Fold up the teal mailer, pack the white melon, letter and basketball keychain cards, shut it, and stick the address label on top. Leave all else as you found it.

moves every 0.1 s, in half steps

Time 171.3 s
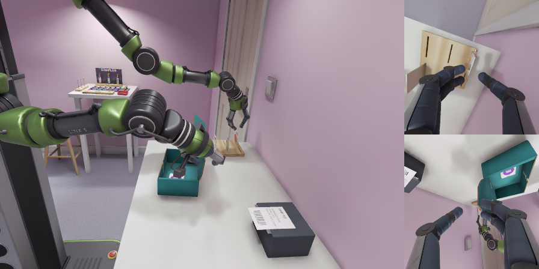C523 R504575385531570564410500543032t500475646i512524647m488524647e385547364 L548594507510599504594490533024t500521645i512480647m488480647e442523484

L498518499498502499500i500501500
L498534499498504499500t500497499i500503499m500503499
L496548499500504500500t500497500i500504500m500503500
L498550499501506498500t500498500i500502500m500502500
L498538499t500496499i500504499m500503499
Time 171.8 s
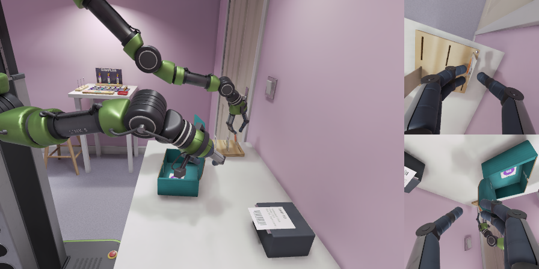C523 R504575385531570564410500543032t500475646i512524647m488524647e386547364 L548601507510599503594490531019t500518645i512483647m488482646e444521485

L498524499t500496500i500505500m500504500
hold
Lt500497501i500504501m500503501
Lt500497500i500505500m500504500
Lt500496500i500505500m500504500
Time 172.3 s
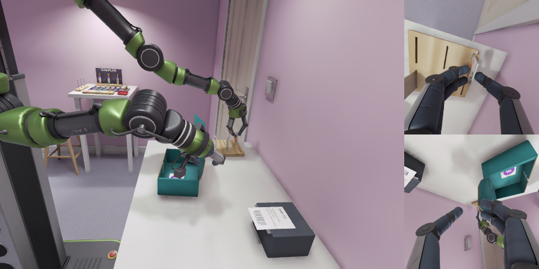C523 R504575385531570564410500543032t500475646i512524647m488524647e385547364 L548604507510599503595489530009t500514645i512489647m488487647e446519485

Lt500496500i500506500m500505500
Lt500496500i500505500m500504500
L496486499t500501500i500502500m500501500
L496474499t500497498i500503498m500502498
L496464499t500493497i500505497m500505498
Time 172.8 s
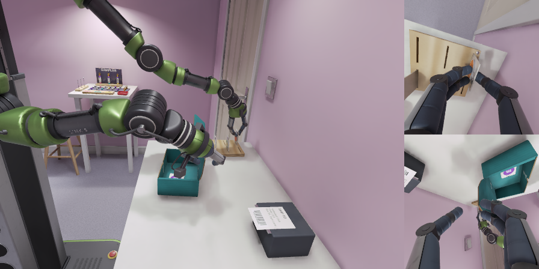C523 R504576385531570564410500543032t500475646i512524647m488524647e385547364 L548603507510599503595489530003t500512645i512493647m488490647e445520485

L498462499t500490496i500506497m500506497
L496470499
Li500507497m500506498
hold
hold
